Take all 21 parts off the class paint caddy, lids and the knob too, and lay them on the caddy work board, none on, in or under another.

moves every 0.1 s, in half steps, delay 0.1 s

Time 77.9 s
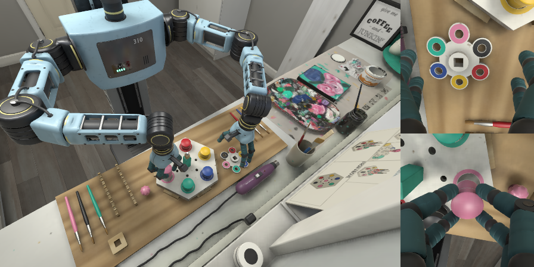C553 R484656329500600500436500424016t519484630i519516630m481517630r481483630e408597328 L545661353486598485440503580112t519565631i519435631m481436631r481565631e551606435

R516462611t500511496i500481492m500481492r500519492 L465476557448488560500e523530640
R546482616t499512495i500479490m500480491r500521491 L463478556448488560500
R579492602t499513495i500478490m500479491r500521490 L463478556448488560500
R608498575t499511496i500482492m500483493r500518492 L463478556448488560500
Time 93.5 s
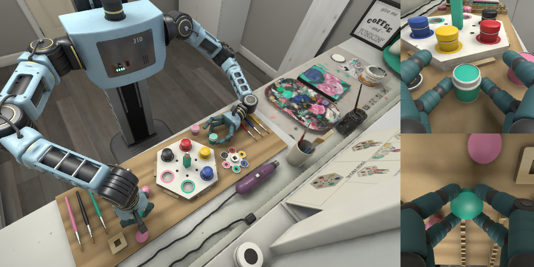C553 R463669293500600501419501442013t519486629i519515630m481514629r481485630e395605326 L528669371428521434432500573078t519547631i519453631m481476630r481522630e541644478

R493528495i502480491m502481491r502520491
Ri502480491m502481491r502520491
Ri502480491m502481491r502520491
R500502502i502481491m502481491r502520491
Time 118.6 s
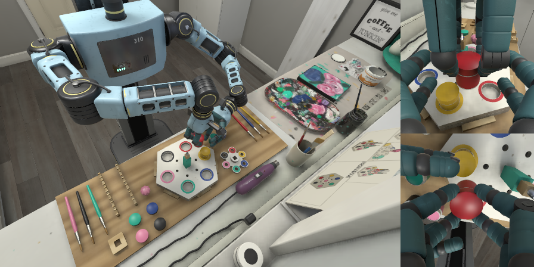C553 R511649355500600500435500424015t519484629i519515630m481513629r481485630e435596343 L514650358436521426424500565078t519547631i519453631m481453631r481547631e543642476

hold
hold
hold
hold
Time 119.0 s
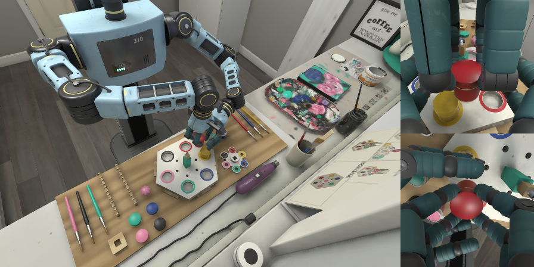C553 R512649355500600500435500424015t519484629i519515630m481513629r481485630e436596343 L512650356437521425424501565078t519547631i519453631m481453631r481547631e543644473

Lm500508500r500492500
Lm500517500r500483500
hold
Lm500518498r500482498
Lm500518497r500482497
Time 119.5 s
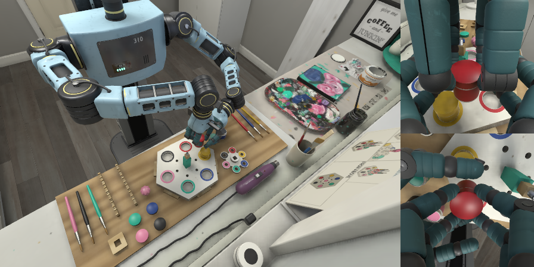C553 R512649355500600500435500424015t519484629i519515630m481513629r481485630e436596343 L512650356437521425424501565078t519547631i519453631m481468631r481532631e543644473

Lm500518496r500482496
Lm500517494r500483494
Lm500517494r500483494
Rt499511496i501479490m501483492r501521490
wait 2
R496496501
R496490501
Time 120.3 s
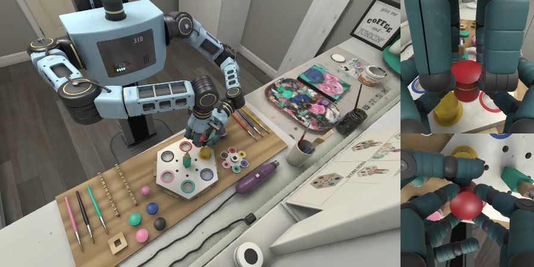C553 R512649355500600500435500424015t519484629i519515630m481513629r481485630e436596343 L512650356437521425424501565078t519547631i519453631m481476630r481523629e543644473

R496476501
R494464497
R478454478i501479490m501484493r501521490 L503502507502500500500e505492505
R453462457 L511500518
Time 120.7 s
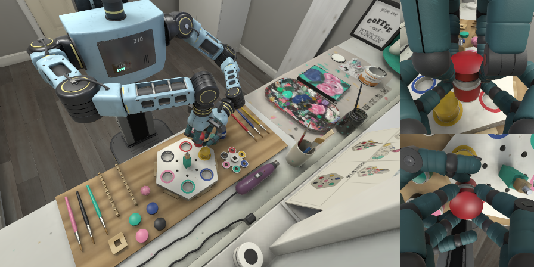C553 R511645354500600499435500424015t519484629i519515630m481513629r481485630e435595343 L512650356437521425424500565078t519547631i519453631m481477630r481523629e543644473

R416484446i501479491m501484493r501520491 L527502542
R386508446i501479491m501484493r501520491e394498436 L542506569500502500500
R364530457i501479490m501484492r501520490 L547508590500506500500
R357542468502504502500i501479490m501484492r501521490 L544510604500510500500
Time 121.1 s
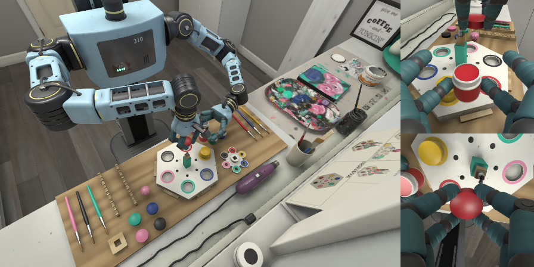C553 R497643345501600499435500424015t519484629i519515630m481513629r481485630e423593335 L518651364436521426424500565078t519547631i519453631m481477630r481523629e543640479

R359558482502512502500i501479490m501484492r501521490 L541512611500512500500
R363572491502522502500i501479490m501484493r501520491 L537512610500514500500e481470568
R368584500502528502500i501479490m501484493r501520491 L533516606500514500500e469494557
R373588503502530502500i501479490m501484493r501520491 L529524597500512500500e463510546
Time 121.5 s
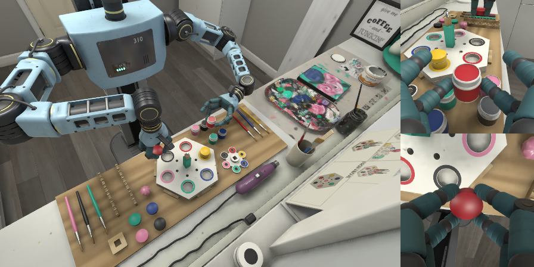C553 R473654342501600499429500430015t519484629i519515630m481513629r481485629e400597327 L525653383432521430428500570078t519547631i519453631m481477630r481523629e541633493

R389588504502528502500i501479490m501484493r501520491 L521540573500510500500e471516527
R410582504502522502500i502479490m502484493r501520491 L512554545e480520509
R443572502502514502500i502479490m502484493r502520491 L504562521e489524494
R469558500i502479490m502484493r502520491 L501560508e492526488
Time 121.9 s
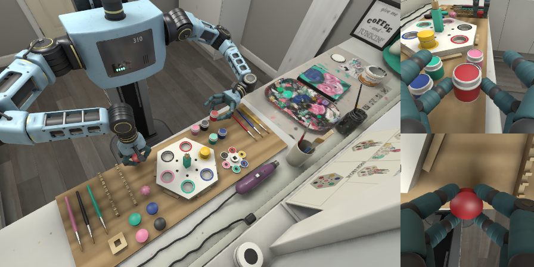C553 R454669342501600499419501442015t519484629i519515630m481513629r481485629e381603326 L529661395429521433432500573078t519547631i519453631m481477630r481523629e536635499

R488538500i502479490m502484493r502520491 L499548504e494520489
R494520501i502479490m502484493r502520491 L498532502
Ri502479490m502484493r502520491 L498516502
Ri502479490m502484493r502520491 L498506502
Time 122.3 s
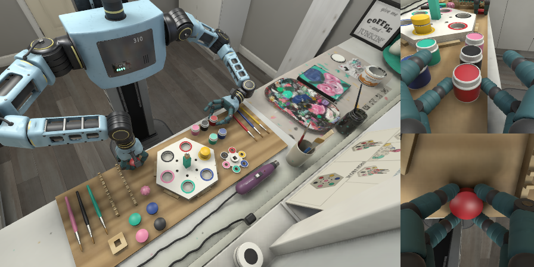C553 R452675342500600500418500443015t519484629i519515630m481513629r481485629e378606327 L529669395428521434432500573078t519547631i519453631m481477630r481523629e534639498

Ri502479490m502484493r502520491
Ri502479490m502484493r502520491
Ri502479490m502484493r502520491
Rt499508497i501484493m501488495r501516493 Lm500513496r500487496
R500498500t500503499i501494498m501496498r501505498 Lm500504499r500496499
Rt500499500i500501500m500501500r500499500 Lt500501500i500499500m500499500r500501500
Rt500497500i500503500m500503500r500497500 Lt500504500i500496500m500497500r500503500
R498498502t500495500i500505500m500504500r500496500 L498498502t500506500i500494500m500495500r500505500
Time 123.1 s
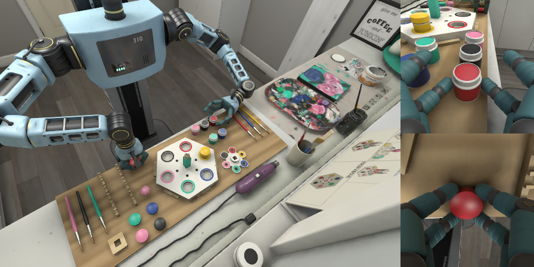C553 R452675342500600500418500443019t520482630i519517630m481515630r481483630e378606327 L529669395428521434432500573079t519548631i519453631m481475630r481524629e534639498

R498498502t499492501i500508501m500510501r500492501 Lt500507500i500492500m500476501r500525501
R498492502t499492501i500508501m500511501r500492501 L498494502t500501500i500497500m500477501r500524501
R500466502t499496501i500505501m500508501r500495501 L500490502t500497500i500502500
R508438503500498500500 L504480503r500508500
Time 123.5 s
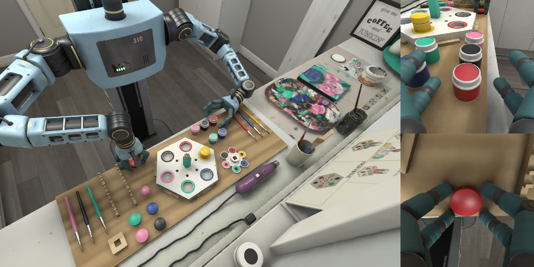C553 R452674342500600500418500443034t519474631i519524631m481524631r481475631e378606327 L529669395428521434432500573090t519553631i519446631m481455631r481545631e534639498

R534422514500494500500m500501500 L510448502
R566422528500488500500 L513420494500496500500
R600438543500482500500 L510418465500492500500m500499500e523472496
R624456553500476500500e639476505 L503434438500486500500e526486478
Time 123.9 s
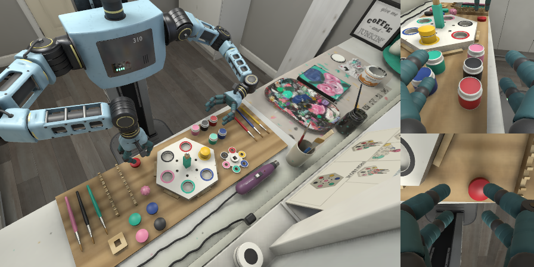C553 R459661345500600500420500439036t518474631i519526631m481526631r481474631e383601326 L531660395429521433431500572085t519550631i519449631m481451631r481550631e536636499

R638468558500474500500 L498452420498484502500e525502464
R642470559500474498500 L496464422498484502500
R643476551500478498500 L496476442498488500500
R644484537500482498500 L496486467
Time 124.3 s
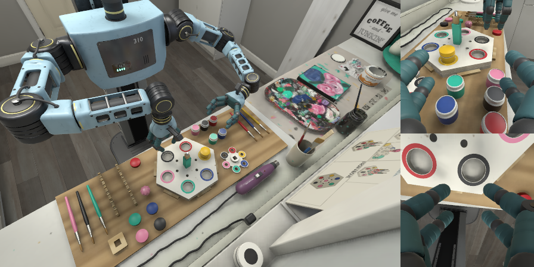C553 R484655355499600500431499428036t518474631i519526631m481526631r481474631e409598328 L531651381435521427425499567084t519550631i519449631m481450631r481550631e540634494

R646498513
R642510490 L499498496
R618530467499498496500 L498498498500498500500
R586544453
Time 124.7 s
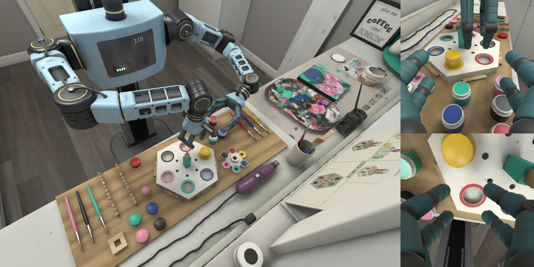C553 R510655356498600501435499424036t518474631i519526631m481526631r481474631e433598340 L531650379436521426424500565084t519550631i519449631m481450631r481550631e541635492

R548550460
R518548477
R503532492
R499516496
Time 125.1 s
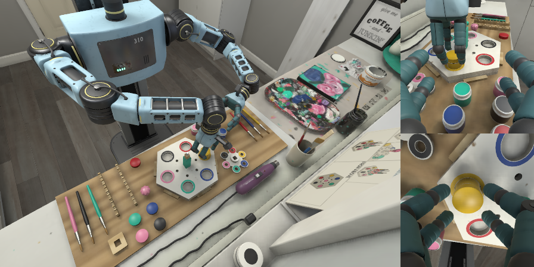C553 R518664351499600501436500424036t518474631i519526631m481526631r481474631e442603349 L531650378437521425424500565084t519550631i519449631m481450631r481550631e541635492

hold
L498500502
hold
Rt500506500i500495500m500495500r500505500 Lt500497500i500504500m500503500r500497500
R496498501t500510500m500490500 L498496502t500494501i500508501m500509501r500491501
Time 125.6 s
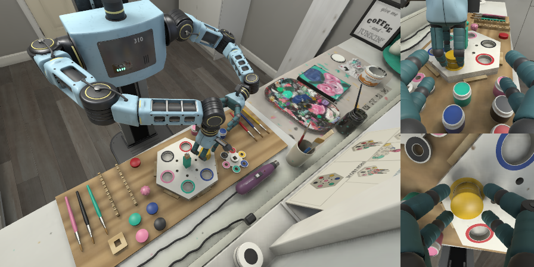C553 R519665350500600500436500424036t518474631i519526631m481526631r481474631e442604349 L531650378437521425424500565084t519550631i519449631m481450631r481550631e541635492

Rt500505500i500495500r500505500 L496494499t500498500i500503500m500502500r500498500
Rt500505500i500495500m500496500r500505500
Rt501500500i500495500m500501500r500505500
Rt500502499i500497499m500496499r500503499 L496498499
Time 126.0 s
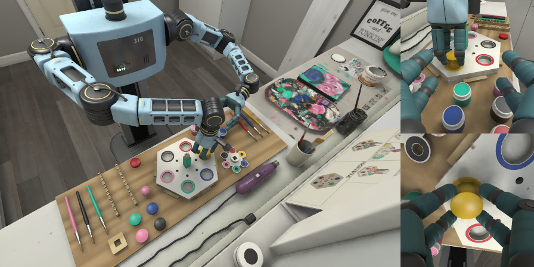C553 R518665350500600500436500424023t518481631i519520631m481518631r481480631e442604349 L531650378437521425424500565077t519547631i519454631m481454631r481546631e541635492

Rt500508497i500489496m500486495r500511496 L494498499
Rt500514494i500480491m500478491r500520491 L494500497
R496496501t500515494i500479490m500477490r500522490 L494502497
R496484501t499511496i500485494m500482493r500517493
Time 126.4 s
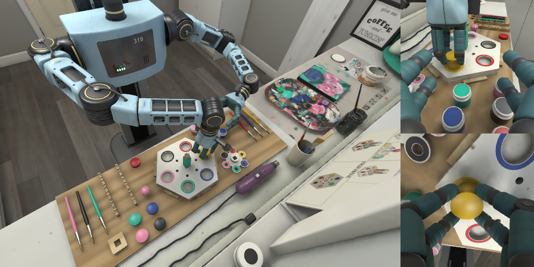C553 R518665350500600500435500424015t519484630i519515630m481516630r481484630e442604349 L531650378437521425424500565078t519547631i519453631m481453631r481547631e541635491

R496464501t499508497i500489495m500486494r500513495 L492500497
R491436504 L484500487
R484416509 L471498472
R466428520i500487494m500484493r500514494 L454498451
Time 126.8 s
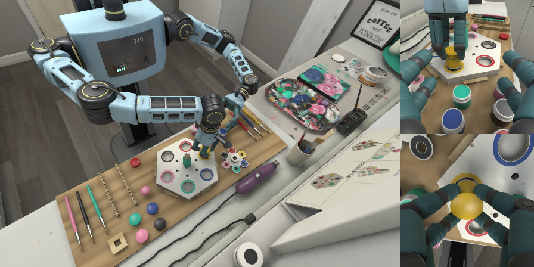C553 R518659351500600500435500424014t519485629i519515629m481515630r481484630e441602348 L530650377437521426424500565078t519547631i519453631m481453631r481547631e541636491

R454452528t499510496i500485493m500482492r500516493 L439498432
R459478523t499511496i500482493m500480491r500519492 L431498420
Rt499512495i500482492m500479490r500520491 L429498420
L439498434
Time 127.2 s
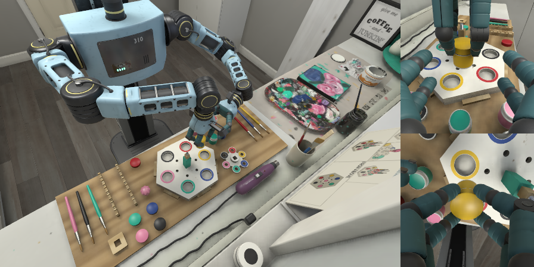C553 R512650355500600500436500424013t519485629i519514629m481515630r481484630e436596343 L521650366436521426424500565078t519547631i519453631m481453631r481547631e542641482

Rt499507498i500489496m500486495r500513495 L454498451
L473498471
hold
Ri500488495m500485494r500513495
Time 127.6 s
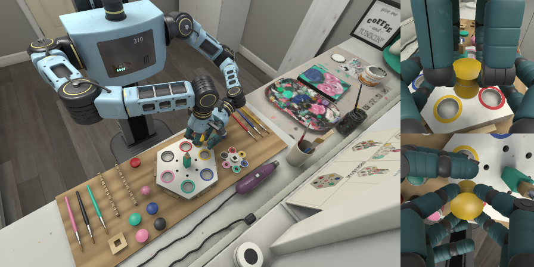C553 R511649355500600500436500424014t519485630i519515630m481515630r481484630e436596343 L512650356436521426424500565078t519547631i519453631m481453631r481547631e542645473

hold
hold
Lm500517500r500483500
Lm500515501r500485501
Lm500519499r500481499
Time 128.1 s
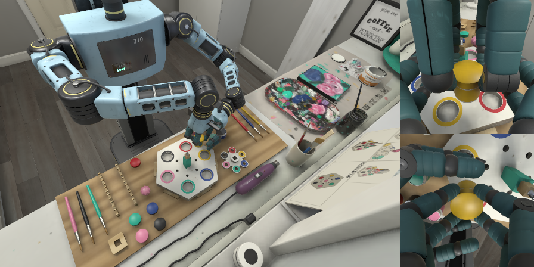C553 R511650355500600500435500424014t519485630i519515630m481515630r481484630e436596343 L512650355437521425424500565078t519547631i519453631m481456631r481544631e542645473

Lm500518497r500482497
Lm500518496r500482496
Lm500518495r500482495
Lm500517494r500483494
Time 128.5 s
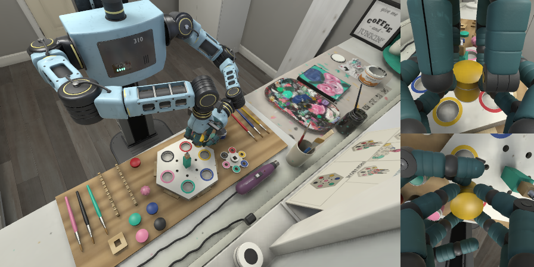C553 R511650355500600500435500424014t519485630i519515630m481515630r481484630e436596343 L512650355437521425424500565078t519547631i519453631m481476630r481524630e542645473

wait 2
R496494501
R498488502
R498474502
R494462497t499510497i500486494m500483493r500515494 L499500504
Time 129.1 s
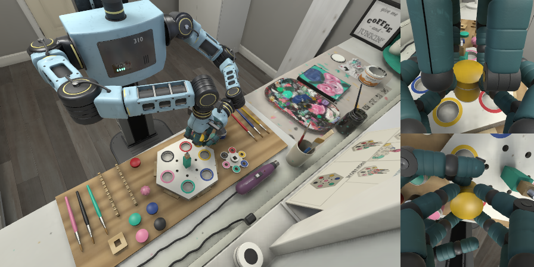C553 R511649355500600500435500424014t519484630i519515630m481515630r481484630e436596343 L512650355437521425424500565078t519547631i519453631m481477630r481524630e542645473

R472456475t499511495i500484492m500481491r500518492 L504502509
R446466453t499508497i500488495m500486494r500513495 L514500521
R409488443 L537504541500502500500e502484535
R380512445500502500500t499509497i500487495m500484493r500515494 L558508561e501476549
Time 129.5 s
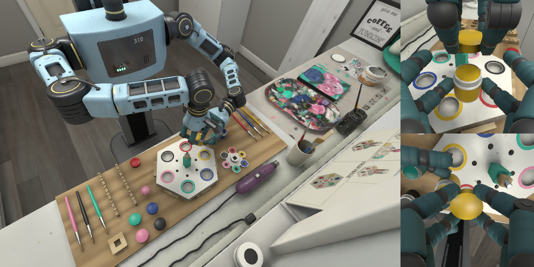C553 R506642350500600500435500424013t519485630i519514629m481515630r481484630e432593340 L514651358437521425424500565078t519547631i519453631m481477630r481524630e542645474

R362534452500504500500t499511496i500484493m500481492r500518492 L578508573500506500500e501476549
R358548456500508502500t499512495i500482492m500479490r500520491 L590510575498510500500e501480537
R366566455502516502500 L596510575498512500500e504482523
R375584451502526502500 L596512573500512500500e506484511
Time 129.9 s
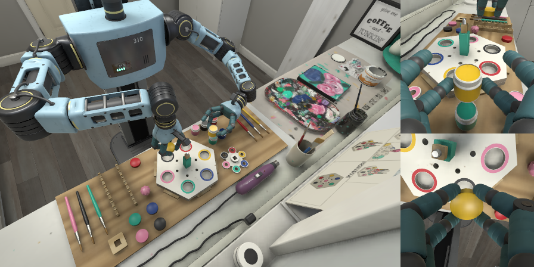C553 R483648341501600499433500426013t519485630i519514629m481515630r481485630e410595329 L528652370434521428426500567078t519547631i519453631m481477630r481524630e542641483

R387596449502532502500 L593516570500512500500e508488503
R397598451502532502500 L584520564500512500500e507494493
R422590461500524502500 L562536548e503504486
R446578474500516502500 L539550532500506500500
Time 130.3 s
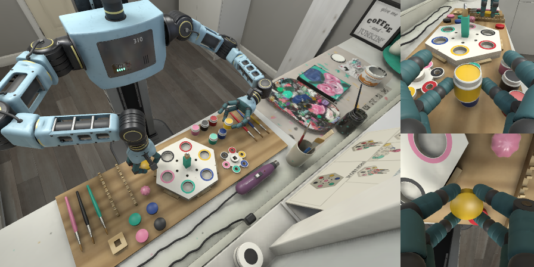C553 R464664332501600500421501439013t519485629i519514629m481515630r481485630e389602326 L544656382429521432431500572078t519547631i519453631m481477630r481524630e543638485

R470560486 L518562515
R485542495 L507562507
R494520499t499507498i500489496m500486495r500512495 L500550502
L498532500
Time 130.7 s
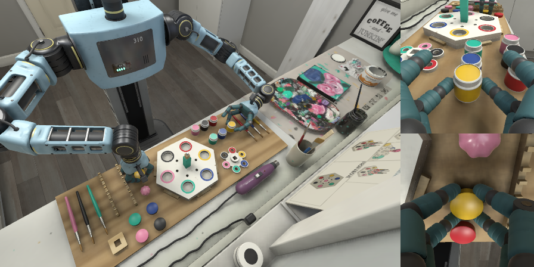C553 R459675330500600500418500443013t519485629i519514629m481515630r481485630e383607326 L548666385428520434432500574078t519547631i519453631m481477630r481524630e542641482

Ri500489495m500486494 L498516500
Rt499508497
Rt499509496i500486494m500484493r500515493 L498502502
Rt499508497i500489496m500486495r500513495
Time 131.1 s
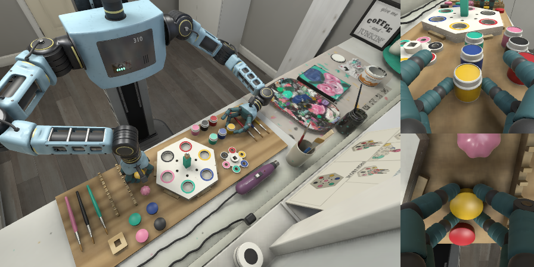C553 R459675329500600500418500443013t519485630i519514629m481515630r481484630e383607326 L548669385428520434432500574078t519547631i519453631m481477630r481523630e541643480

Ri500489495m500486494
Lm500512496r500488496
Rt499503499i500494498m500492497r500508497 Lm500504499r500496499
R498498500t499495501i500504501m500503500r500498500 Lt500501500i500499500m500499500r500501500
Rt499490501i500511501m500510501r500491501 Lt500504500i500496500m500497500r500503500
Rt499490501i500511501m500511501r500490501 Lt500506500i500494500m500495500r500505500
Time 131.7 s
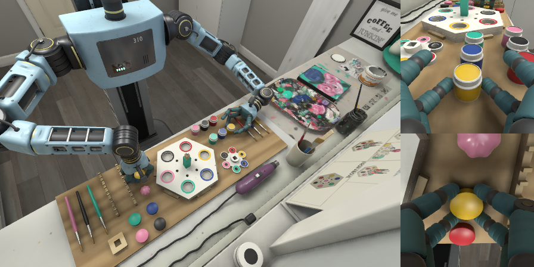C553 R459675330500600500418500443016t519483630i519516630m481516630r481483630e383607326 L548669385428520434432500573078t519547631i519453631m481476630r481524630e541643480

Rt500492501i500510501m500510501r500491501 L498496502t500507500i500492500m500476501r500524501
R498494502t500497500i500504500m500508500r500495500 L498490502t500501500i500497500m500476501r500524501
R500466502500502500500i500501500 L501464504t500497500i500502500r500518501
R502436502500506500500t500501500m500501500r500500501 L502438502r500508500
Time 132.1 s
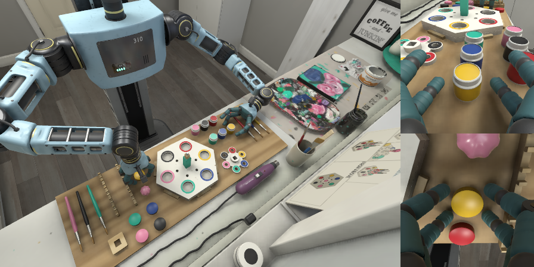C553 R459675329500600500418500443037t519473631i519527631m481527631r481474631e383607326 L548669385428520434432500573091t519554631i519447631m481458631r481542631e541643481

R512426502500522500500m500498500r500501500 L492426490500502500500m500497500
R522436502500540500500m500497500 L475432471500504498500
R536460501500560500500 L455454447500506498500
R545480500500574500500e547488498 L440478428502508498500e506512454
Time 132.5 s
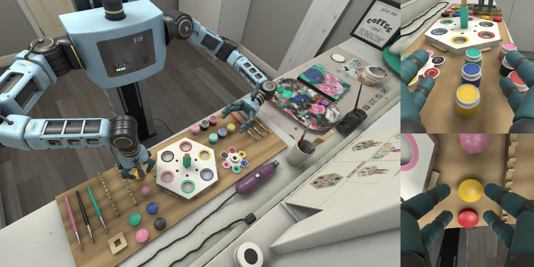C553 R461664330500600500412500453036t519474631i519526631m481527631r481474631e384603326 L547658383428521434433500574085t519550631i519449631m481450631r481549631e543640482

R549494501500582500500e551494499 L430492418502508498500
R551498501500586500500e551492501 L427496420502508498500
R551498501500586500500e552496503 L437496432500506498500
R551496501498586500500 L451496446500504498500e497514453
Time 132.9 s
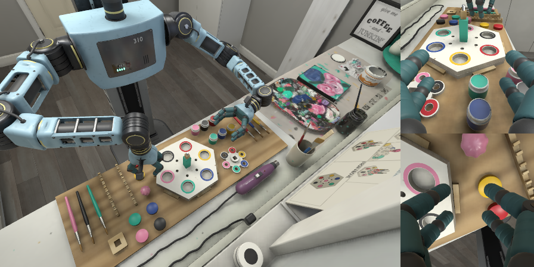C553 R469661329500600500400500499036t519474631i519526631m481526631r481474631e393601326 L536656370424523439437499578084t519550631i519450631m481450631r481550631e544642473

R551498501498584500500e554504506 L471498468500502498500
R550496503498584498500e552502507 L484498485
R548500503500582498500
R544498502500578498500
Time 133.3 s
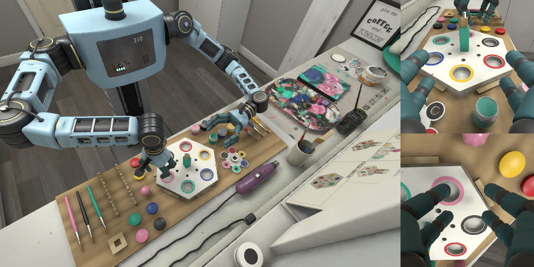C553 R479661330499600500413499549036t519474631i519526631m481526631r481474631e403601327 L530655363423524440439500579084t519550631i519450631m481450631r481550631e543644467

R535496500498562500500
R524498502498544500500
R512498502498524500500
hold
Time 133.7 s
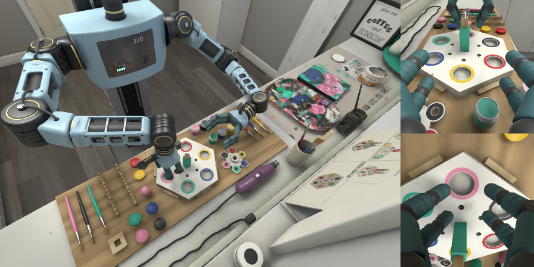C553 R486661330499600500439500580036t519474631i519526631m481526631r481474631e409601328 L530655363423524440438500579084t519550631i519450631m481450631r481550631e543644467

hold
R498500500500500498500
hold
hold
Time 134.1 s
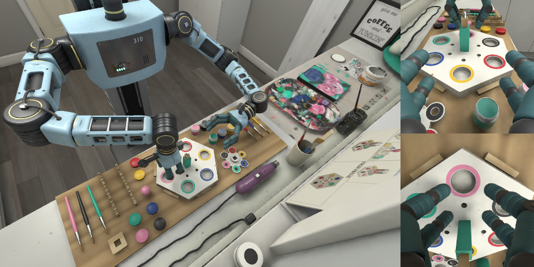C553 R486661330499600500443500582036t519474631i519526631m481526631r481474631e410601328 L530655363423524440438500579084t519550631i519450631m481450631r481550631e543644467

R500502502 L489502494t500494500i500505500m500506500r500495500
R502504502 L479506484t500488500i500511500m500512500r500488500
R506510501 L459514466t500488500i500511500m500512500
R508516501 L446522453t500488500i500511500m500512500r500489500
